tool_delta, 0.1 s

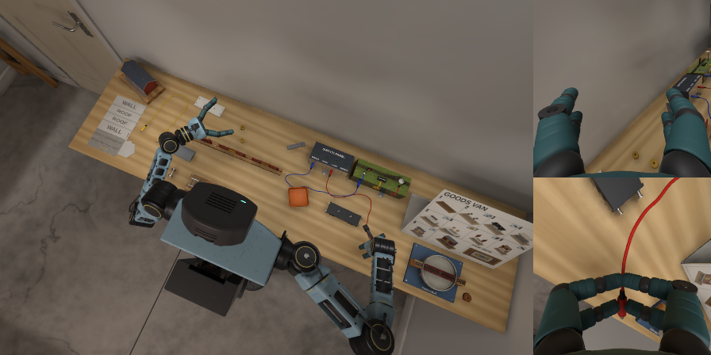R 452 1212 22, 22 97 6, 86 -22 45, 0, tips 19 -5 108, 19 6 109, -19 10 108, -19 -10 108. L -167 990 498, 86 7 51, 46 35 -82, 112, tips 19 66 131, 19 -66 131, -19 -66 131, -19 66 131. Base. Camera 1294, 1 97 25, 100 -1 0

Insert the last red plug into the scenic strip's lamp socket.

R511515501492497476500t500510492i500485486m500486489r500514489 L500500500 B500500500
